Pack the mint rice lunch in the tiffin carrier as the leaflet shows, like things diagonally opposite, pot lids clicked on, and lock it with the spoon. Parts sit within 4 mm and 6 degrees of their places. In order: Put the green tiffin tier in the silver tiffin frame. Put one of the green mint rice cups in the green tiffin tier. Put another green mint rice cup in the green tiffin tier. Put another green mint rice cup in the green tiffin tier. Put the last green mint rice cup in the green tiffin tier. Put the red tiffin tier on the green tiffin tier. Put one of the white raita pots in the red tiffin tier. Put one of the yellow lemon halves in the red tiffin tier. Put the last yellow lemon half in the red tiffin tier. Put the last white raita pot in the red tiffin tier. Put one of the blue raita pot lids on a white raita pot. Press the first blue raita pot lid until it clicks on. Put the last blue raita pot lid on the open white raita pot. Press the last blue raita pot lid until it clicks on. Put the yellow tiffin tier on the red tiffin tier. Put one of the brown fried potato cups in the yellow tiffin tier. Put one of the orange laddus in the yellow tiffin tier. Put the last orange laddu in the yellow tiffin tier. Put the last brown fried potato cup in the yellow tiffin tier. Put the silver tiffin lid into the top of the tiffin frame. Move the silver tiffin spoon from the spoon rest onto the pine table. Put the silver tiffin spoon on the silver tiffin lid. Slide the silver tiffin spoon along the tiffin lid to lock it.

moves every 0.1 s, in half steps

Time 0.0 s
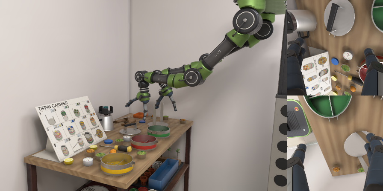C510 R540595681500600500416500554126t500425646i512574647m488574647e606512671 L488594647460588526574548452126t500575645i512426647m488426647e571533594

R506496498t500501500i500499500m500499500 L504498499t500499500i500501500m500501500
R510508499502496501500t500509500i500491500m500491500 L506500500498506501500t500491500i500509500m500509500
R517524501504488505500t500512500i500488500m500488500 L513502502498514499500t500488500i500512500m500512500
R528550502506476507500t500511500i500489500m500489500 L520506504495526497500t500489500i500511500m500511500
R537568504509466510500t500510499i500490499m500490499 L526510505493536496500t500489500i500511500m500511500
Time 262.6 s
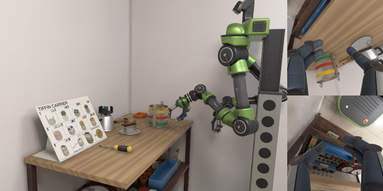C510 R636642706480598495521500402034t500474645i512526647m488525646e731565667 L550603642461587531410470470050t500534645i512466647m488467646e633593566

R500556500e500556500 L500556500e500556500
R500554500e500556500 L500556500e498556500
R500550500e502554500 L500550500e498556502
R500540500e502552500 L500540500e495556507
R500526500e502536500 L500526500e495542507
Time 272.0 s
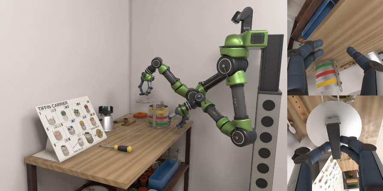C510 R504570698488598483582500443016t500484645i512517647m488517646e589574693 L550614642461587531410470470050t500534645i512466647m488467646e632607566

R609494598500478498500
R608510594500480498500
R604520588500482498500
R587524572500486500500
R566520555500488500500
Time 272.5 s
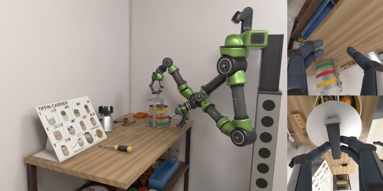C510 R525572716490598481589500454016t500484645i512517647m488517646e599584704 L550614643461587531410470470050t500534645i512466647m488467646e632607566

R541514533
hold
hold
hold
Rt500519492m500484494
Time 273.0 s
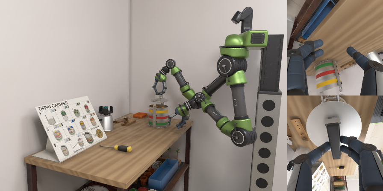C510 R530574720491598481590500457016t500484645i512517647m488517646e603586707 L550614642461587531410470470050t500534645i512466647m488467646e632607566

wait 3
R502496498
hold
hold
R502506498500500498500
R500514498
R500528498499500496500
R502536498
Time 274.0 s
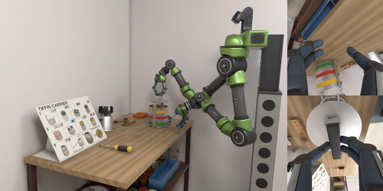C510 R530576720492598481590499457016t500483645i512517647m488517646e603587706 L550614643461587531410470470050t500534645i512466647m488467646e632607566

R504542497
R504542499
R502536500
R502534498t500514494i500487495m500488495
R499524494t500505499i500495499m500496499
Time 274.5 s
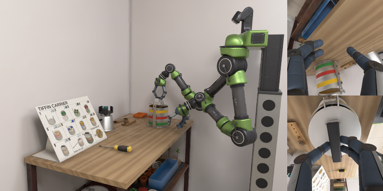C510 R530582720492598481590499457016t500484644i512517647m488517646e607590705 L550614643461587531410470470050t500534645i512466647m488467646e632607566

Rt500499500i500501500m500501500
Rt500498500i500502500m500502500
R502506498t500497500i500504500m500504500
Rt500493500i500507500m500506500
Rt500494501i500506500m500505501
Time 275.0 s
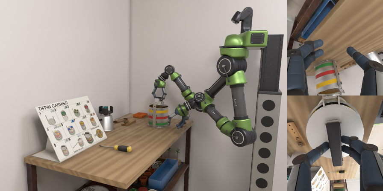C510 R530585719493598481590498457024t500480645i512520647m488520646e608591705 L550614642461587531410470470050t500534645i512466647m488467646e632607566

Rm500504501
hold
Rt500499500
Rt500499500
hold
hold
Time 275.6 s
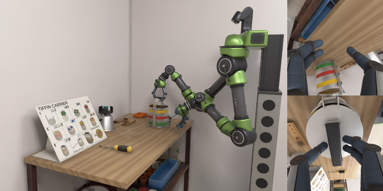C510 R530585719493598481590498457032t500475645i512524647m488524647e608591705 L550614643461587531410470470050t500534645i512466647m488467646e632607566

R502496502496500503500
R502494502495500505500
R503494504491500505500
R505492503491500507500
R505492503489500508500
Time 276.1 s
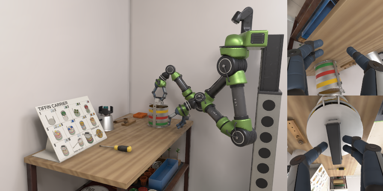C510 R530584720490597476590499457032t500475645i512524647m488524647e609591706 L550614643461587531410470470050t500534645i512466647m488467646e632607566

R505492503489500508500
R504492501489500506500
R504492501491500505500
R505492503491500505500
R505492503491500505500
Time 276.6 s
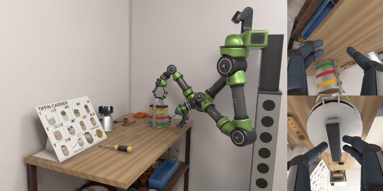C510 R530583720486594470590500457032t500475645i512524647m488524647e610592708 L550614643461587531410470470050t500534645i512466647m488467646e632607566

R505492503491500505500
R504492501491500505500
hold
hold
hold
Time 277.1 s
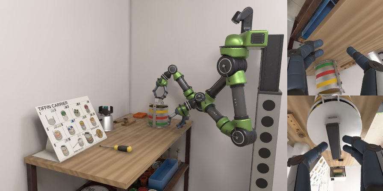C510 R531582721483592465590500457032t500475645i512524647m488524647e611592709 L550614643461587531410470470050t500534645i512466647m488467646e632607566

Rt500504500i500496500m500496500
Rt500505500i500495500m500495500
Rt500505500i500495500m500495500
Rt500505500i500495500m500495500
Rt500505500i500495500m500495500
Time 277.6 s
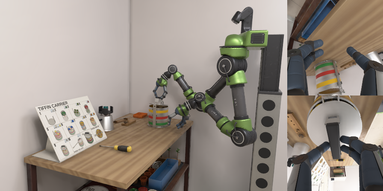C510 R531582721483592465590500457020t500481646i512518647m488518647e611592709 L550614643461587531410470470050t500534645i512466647m488467646e632607566

Rt500501500i500495500m500495500
Rt500504499i500497499m500497499
Rt500512495i500492497m500492497
Rt500520491i500487494m500487494
Rt500522490i500485494m500484494
Ri500484494m500484494
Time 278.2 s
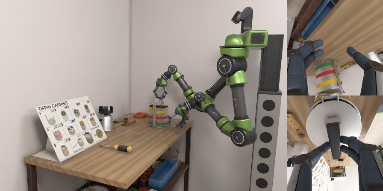C510 R531582721483592465590500457016t500483645i512517646m488517646e611592709 L550614643461587531410470470050t500534645i512466647m488467646e632607566

Rt500520491
hold
Ri500484493m500483493
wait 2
R502496500
R502494502
R504492501
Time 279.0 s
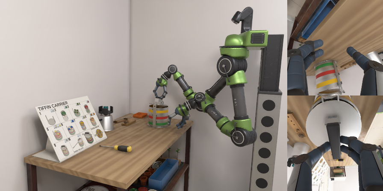C510 R531582721483592465590500457016t500483644i512516646m488517646e611592709 L550614643461587531410470470050t500534645i512466647m488467646e632607566

R504494501502500500500
R504494501
R502496502502500498500
R502496502502500498500
hold
